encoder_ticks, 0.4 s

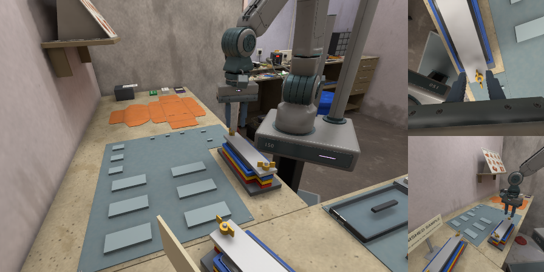R joints 7 0 -21 132 0 48 120, 348 -150 117, 1 0 -100, 54 -84 0, 34. Torso joints 418. Base. Camera 879 37 371, -77 -43 -47, -47 88 -4
2124,2048,1811,3548,2050,2592,3409,34,418,0,0,2048

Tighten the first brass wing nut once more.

2103,2059,1843,3526,2055,2606,2902,34,418,0,0,2048
